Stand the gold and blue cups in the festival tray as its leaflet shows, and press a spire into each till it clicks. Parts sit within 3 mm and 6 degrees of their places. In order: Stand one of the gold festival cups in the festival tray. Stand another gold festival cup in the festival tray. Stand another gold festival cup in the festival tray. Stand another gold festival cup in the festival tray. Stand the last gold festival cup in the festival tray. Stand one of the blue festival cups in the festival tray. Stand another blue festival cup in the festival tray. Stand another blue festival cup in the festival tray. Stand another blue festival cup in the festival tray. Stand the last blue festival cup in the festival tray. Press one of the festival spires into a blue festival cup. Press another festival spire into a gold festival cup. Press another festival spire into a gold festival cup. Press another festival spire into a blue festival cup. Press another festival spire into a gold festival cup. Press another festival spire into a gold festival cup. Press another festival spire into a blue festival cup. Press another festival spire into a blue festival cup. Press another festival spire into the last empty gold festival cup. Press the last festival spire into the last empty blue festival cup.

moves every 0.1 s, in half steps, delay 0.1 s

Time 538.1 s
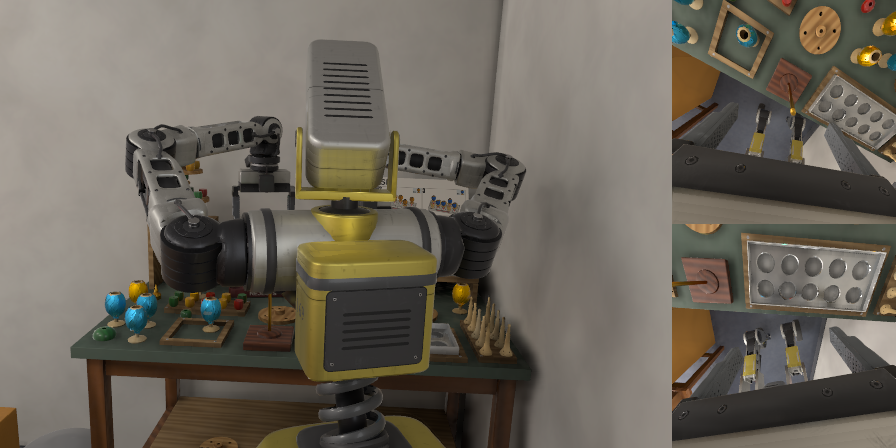C512 R515575545500600500596500527110e586531539 L459567559500600500596500527110e414523504

hold
L500484500
L501460498
L504438491
L509426482500502500500
L511448478
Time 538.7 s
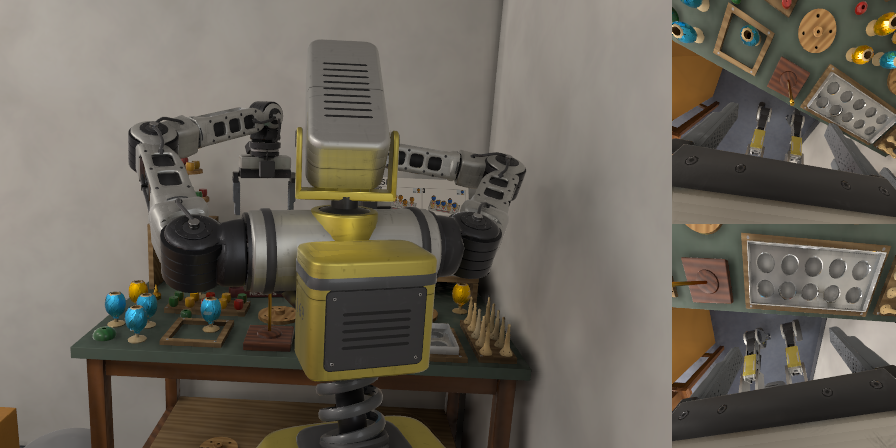C512 R515575545500600500596500527110e586531539 L460555557500600500596500526110e416518503

L511490478
L506510485
L502508494
L501502498500502500500
hold
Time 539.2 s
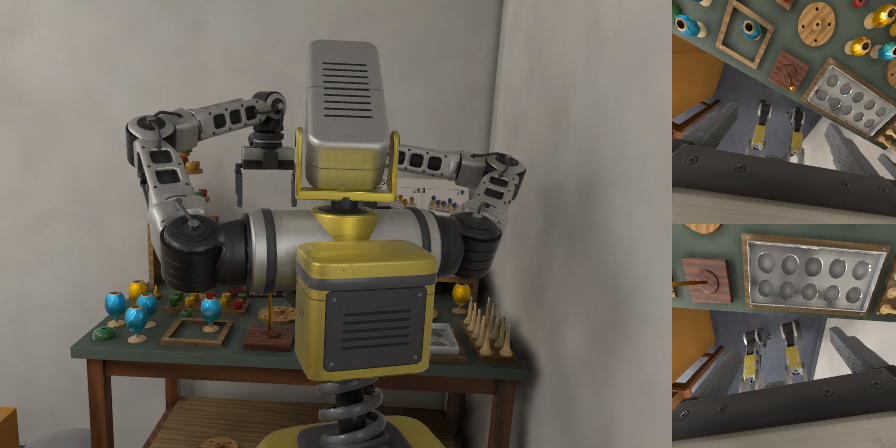C512 R515575545500600500596500527110e586531539 L462554554500600500597500526110e415517502

hold
B500500502
B500500508
B500500517
B500500526
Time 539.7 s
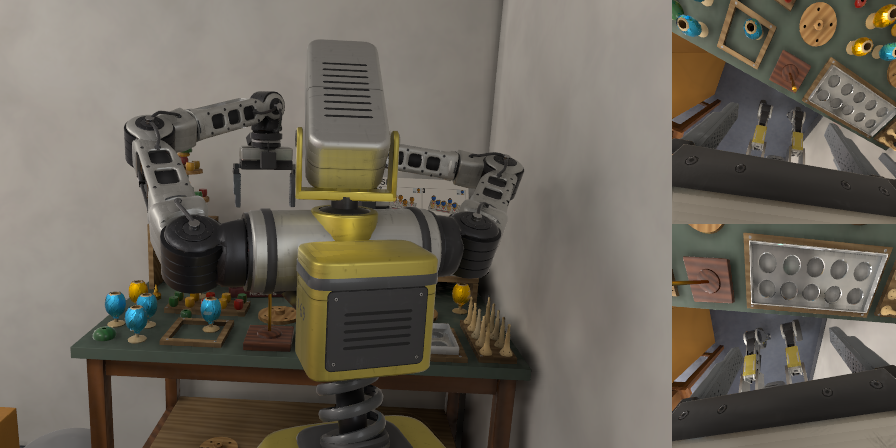C512 R513575545500600500596500529110e585531540 L460554553500600500596500527110e415517501

L498500499 B500500533
B500500540
R498500499 B500500548
R497500500 B500500555
L498500499 B500500560
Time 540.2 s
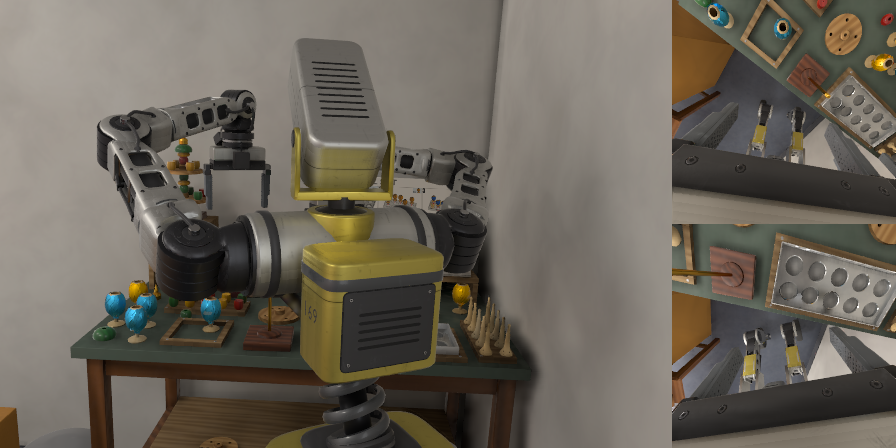C512 R496575545500600500589500545110e566531553 L442554543500600500590500544110e407517483

B500500565
L500500500500498500500 B500500570
B500500574
L498500499 B500500577
B500500579
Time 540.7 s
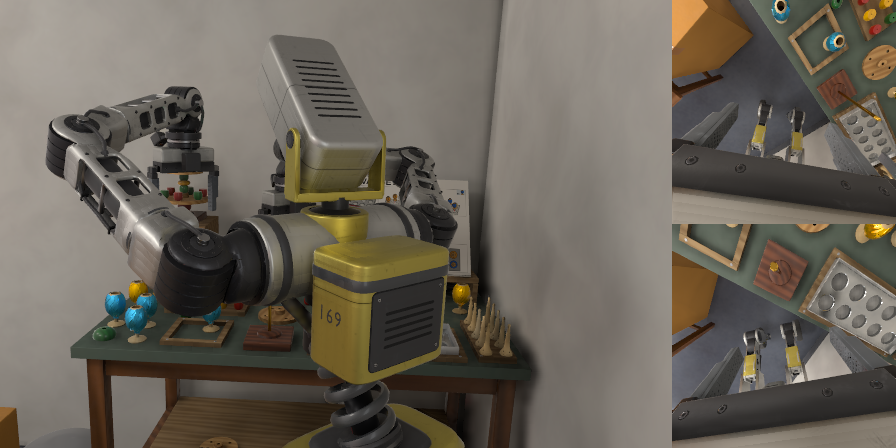C512 R469575539500600500574500568110e535531566 L418554522500600500574500567110e400517455

B500500580
B500500580
B500500580
B500500579
B500500576
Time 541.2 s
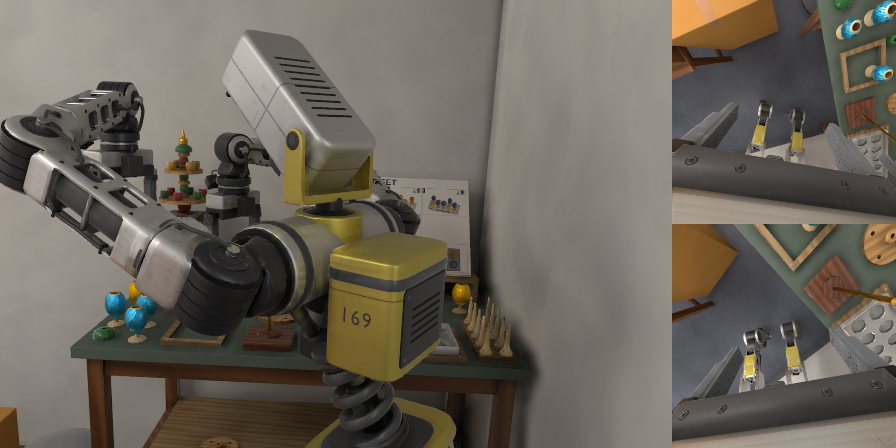C512 R443575523500600500549500587110e498531569 L399554492500600500550500587110e403517422

B500500573
B500500570
B500500565
B500500560
B500500554
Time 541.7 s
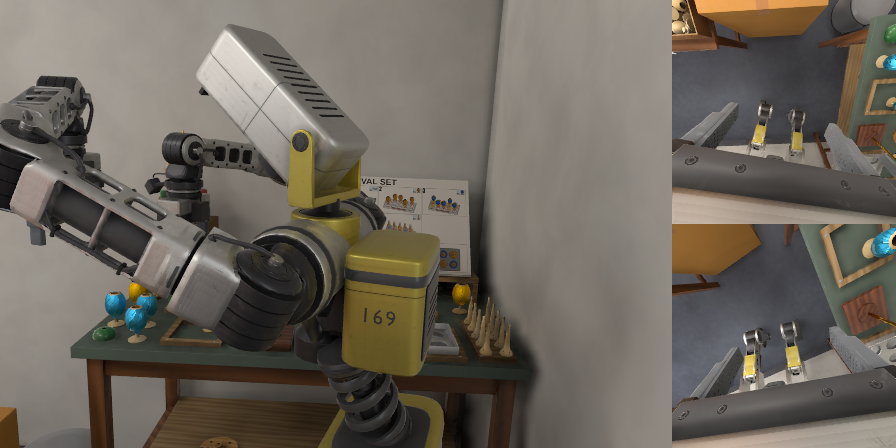C512 R425575504500600500525500597110e466531563 L391554462500600500526500597110e414517396

B500500547
L500500503 B500500540
B500500532
R502500501 B500500524
B500500516
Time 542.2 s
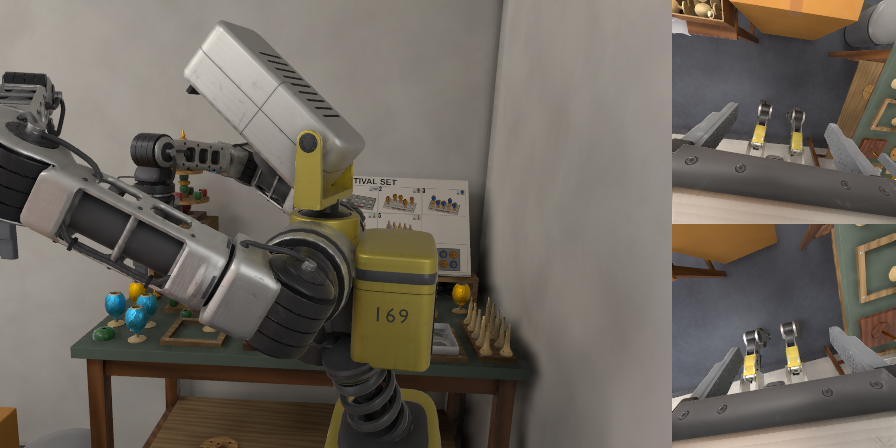C512 R418575492500600500511500599110e450531556 L390554446500600500512500599110e422517384

L500500503500502500500 B500500508
B503500499
B511500488
B521500475
R498502503 B532499463
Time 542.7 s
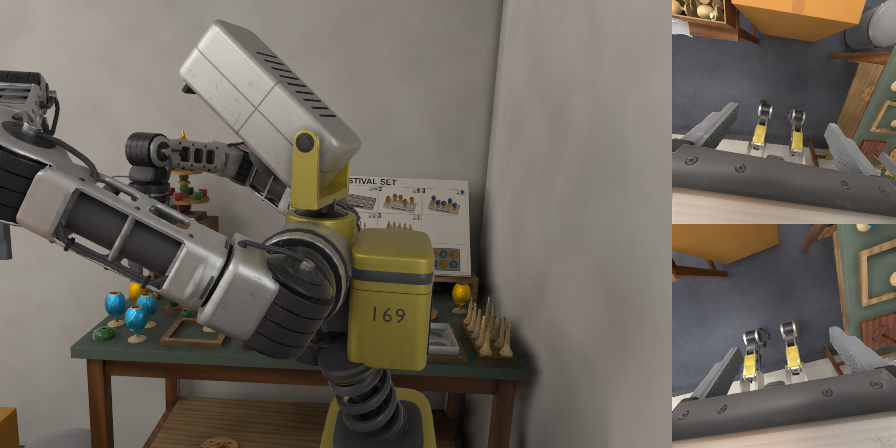C512 R415575495500600500513500599110e448531558 L386554450500600500515500599110e416517386

B542498453
L498502503 B550497445
B556497437
B560496431
R500500503 L500500503 B563496427
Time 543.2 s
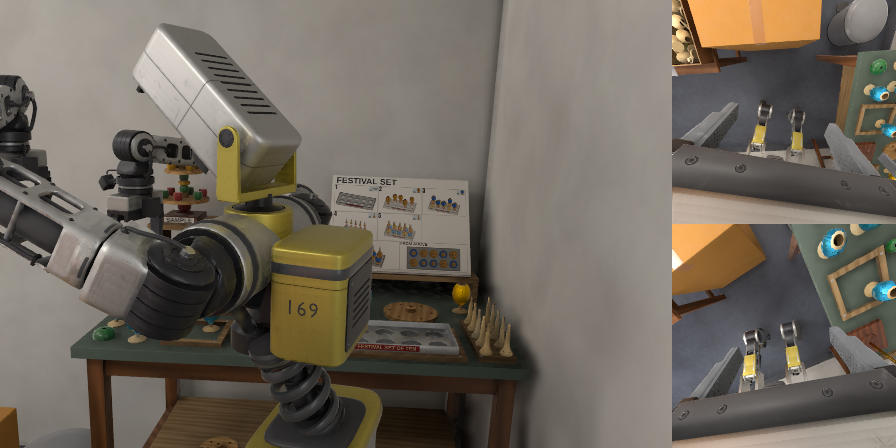C512 R400575520500600500535500594110e447531574 L362554482500600500536500593110e377517414

B565496425
B565495426
B562495429
B558496433
R501500498 B553497439
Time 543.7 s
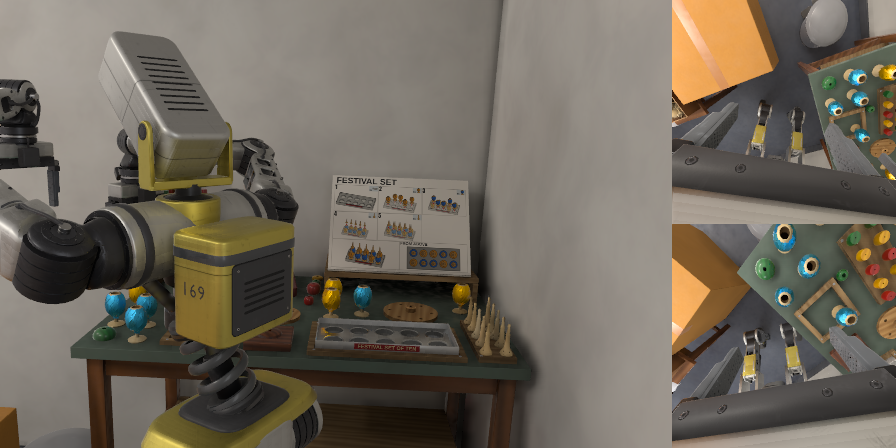C512 R390575555500600500559500580110e450531593 L343554529500600500561500579110e338517459

B546498447
B537498457
L501498496 B527499468
B517500480
R500498497 B507500491
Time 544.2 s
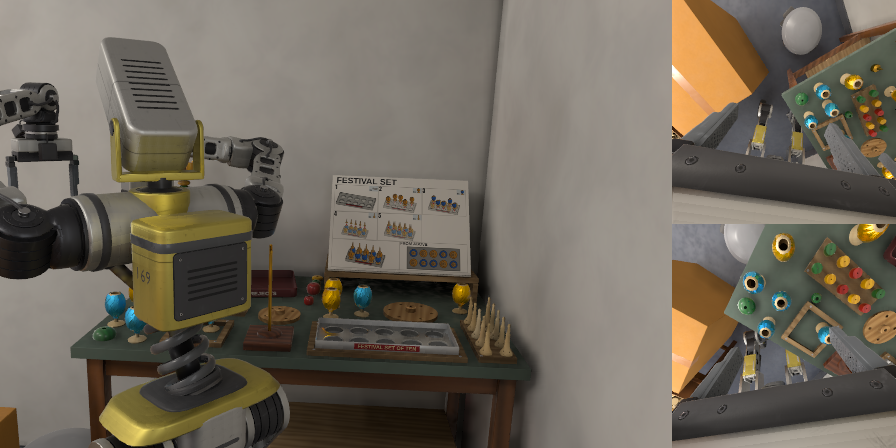C512 R389575574500600500571500571110e454531603 L338554555500600500572500569110e323517487

L500498497 B501500492
B499500481
L502500501 B500500466
B501500453
B501500443
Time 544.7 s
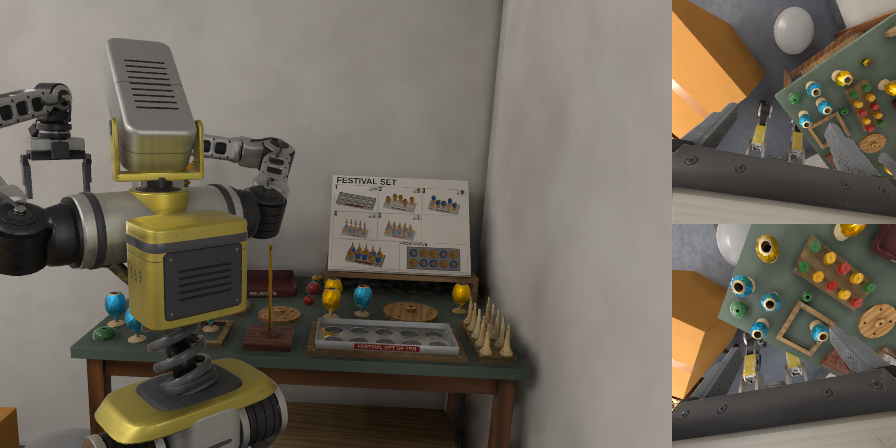C512 R398575577500600500577500563110e465531600 L345554564500600500578500562110e324517497

L502500501 B500500435
R503500500 B500500430
B500500429
B500500432
B500500437
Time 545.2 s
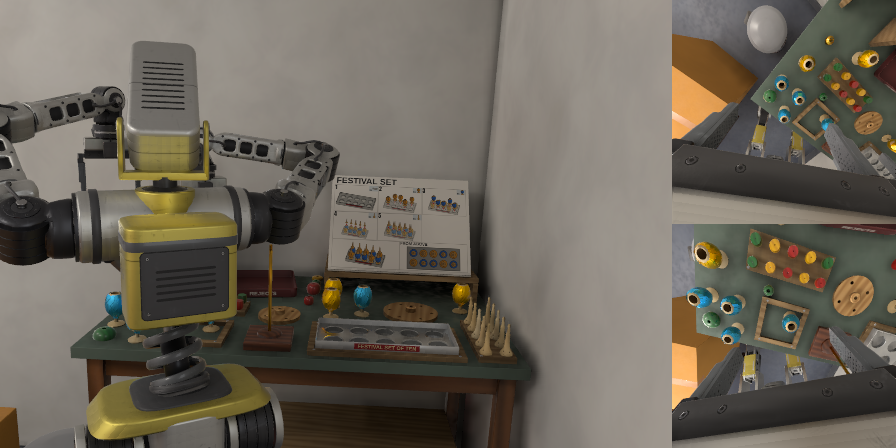C512 R423575582500600500591500541110e495531587 L369554583500600500592500539110e331517524

B500500445
B500500456
R497500500 B500500470
L498500499 B500500484
R497500500 L496500499
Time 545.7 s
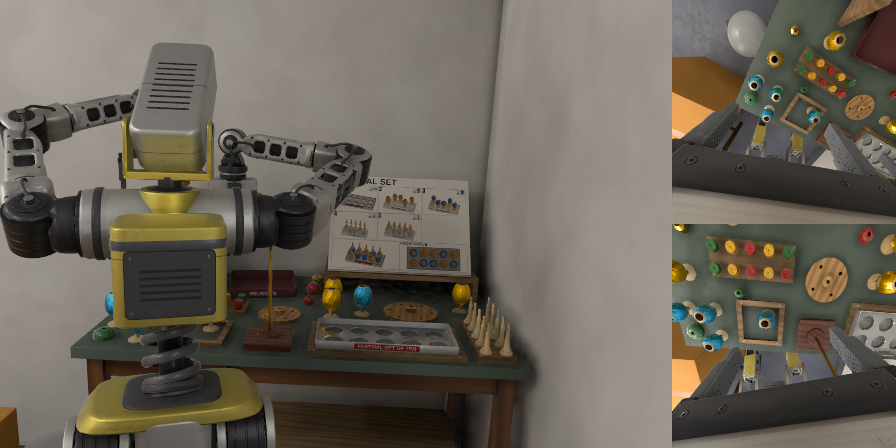C512 R438575582500600500596500527110e509531576 L385554590500600500597500525110e338517538

hold
hold
hold
hold
R479500505500508500496 L497474498
R455500511500516500489 L489446495e511468485
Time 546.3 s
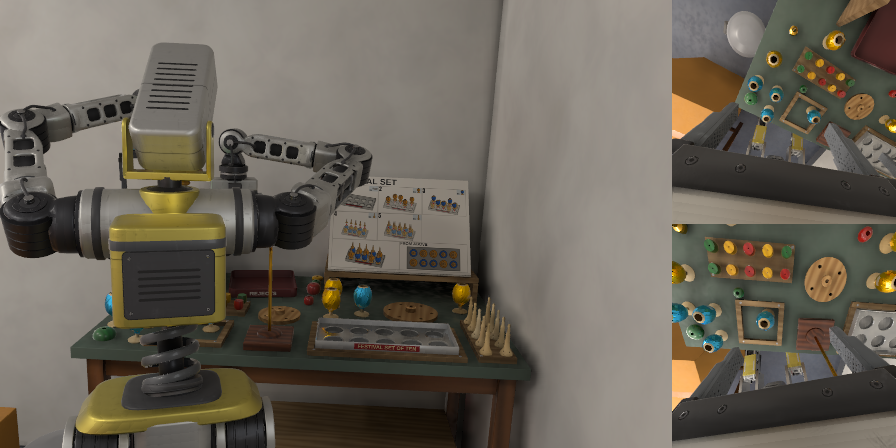C512 R437575582500600500597500526110e507531577 L384553590500600500597500525110e338517538

R429500520500524500500 L471428486e506448468
R412502525500530500493 L452424477e497444453
R404504526500534500500 L432436470e481452444
R403508528502534501493 L420454464e464468444
R403512528502534501500 L412470461e454480441
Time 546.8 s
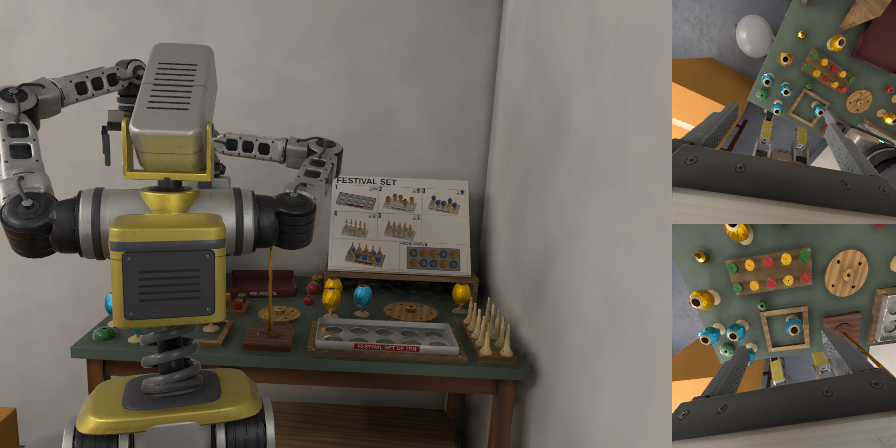C512 R418575587500600499600500503092e489528581 L374536586500600500597500525110e337506528

R404518526500534500493 L409482458e452490440
R405526525500534500500 L412490458e452502447
R407532526502532501494 L420498464e453512456
R412542525502530501500 L442508475
R418552524502530501495 L465516484
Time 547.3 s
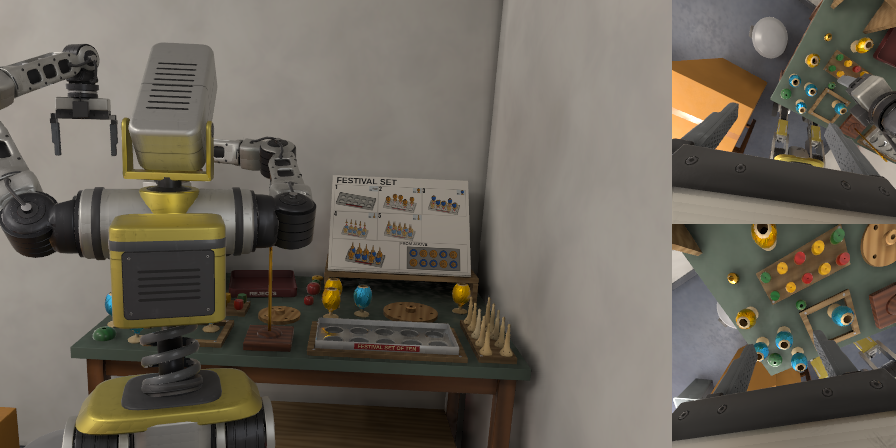C512 R391581594501600500596499471072e462530580 L350531575501600500597499525110e324504513

R429566522502526501500 L486512492
R440576518502522501500
R455584514500516503500
R467586511500510503500
R484576505502506501500
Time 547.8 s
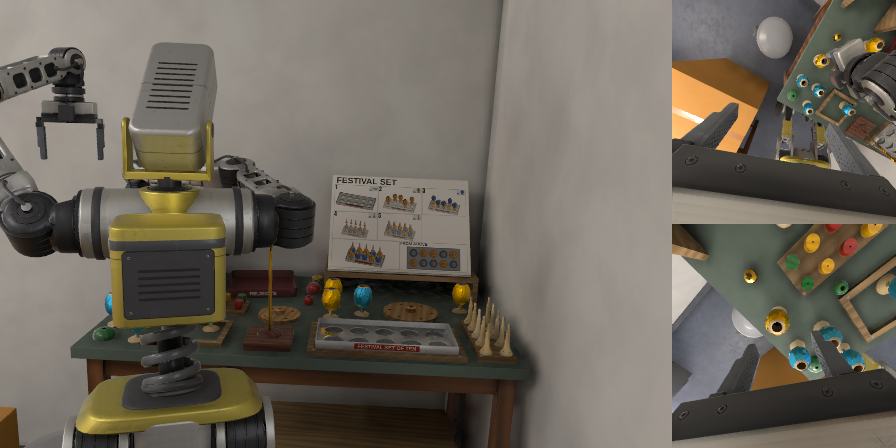C512 R372602600500600500586500449067e439545574 L346534572500600500597500525110e321506510

R493558502
R499530502 L500500500
R500510500500500500500
hold
R500500500
